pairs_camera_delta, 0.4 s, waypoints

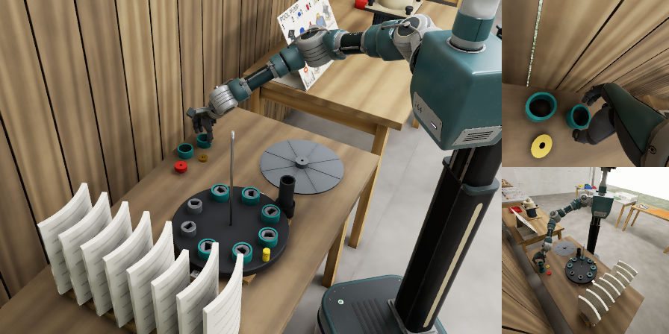R -160 -110 1764, -4 77 64, -52 -56 64, 59, tips 15 9 124, 24 83 125, 7 83 125, -10 40 66, -22 39 60. Base. Camera 1801, 4 -76 -64

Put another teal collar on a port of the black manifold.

position x=-1 y=+11 z=+10 rotation rx=+0.1 ry=+0.0 rz=+0.0 grip=-14 thumb thumb_x=+0 thumb_y=+7 thumb_z=+0 index index_x=+0 index_y=-8 index_z=+0 middle middle_x=+0 middle_y=-8 middle_z=+0 ring ring_x=+0 ring_y=+0 ring_z=+0 little little_x=+0 little_y=+0 little_z=+0 | base forward=+0 left=+0 turn_left=+0.0
